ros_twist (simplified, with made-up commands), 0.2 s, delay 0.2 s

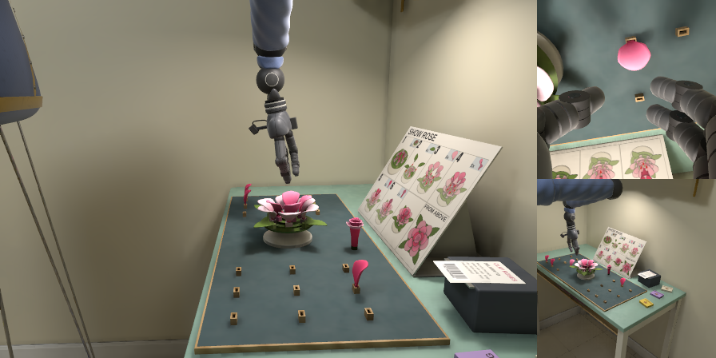R 791 43 945, 18 -3 -98, 48 88 6, 43, tips 0 -33 176, 15 32 178, -15 32 178. Base. Camera 436 -926 1174, 28 93 -23, 96 -29 -2

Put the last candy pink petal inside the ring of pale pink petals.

twist: {linear: {x: 0.001, y: -0.003, z: -0.052}, angular: {x: 0.00, y: 0.00, z: 0.00}}
gripper: {position: 0.042}
thumb: {thumb_x: 0.000, thumb_y: 0.000, thumb_z: 0.000}
index: {index_x: 0.000, index_y: 0.000, index_z: 0.000}
middle: {middle_x: 0.000, middle_y: 0.000, middle_z: 0.000}
cmd_vel: {linear: {x: 0.000, y: 0.000}, angular: {z: 0.00}}
